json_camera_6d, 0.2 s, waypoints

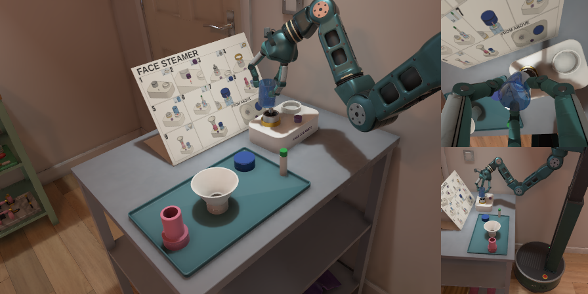R 133 -172 1000, -22 76 61, 96 29 -1, 45, tips 0 -29 151, 27 16 152, -27 16 151. Base. Camera 601, -9 -83 -55
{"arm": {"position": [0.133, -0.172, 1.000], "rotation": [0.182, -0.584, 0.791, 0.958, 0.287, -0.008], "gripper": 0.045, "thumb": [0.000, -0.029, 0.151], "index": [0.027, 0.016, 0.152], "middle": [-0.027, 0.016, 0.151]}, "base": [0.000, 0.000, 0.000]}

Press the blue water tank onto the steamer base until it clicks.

{"arm": {"position": [0.172, -0.196, 1.030], "rotation": [0.260, -0.565, 0.783, 0.946, 0.312, -0.089], "gripper": 0.030, "thumb": [0.000, 0.006, 0.130], "index": [-0.020, -0.009, 0.115], "middle": [0.020, -0.008, 0.114]}, "base": [0.000, 0.000, 0.001]}
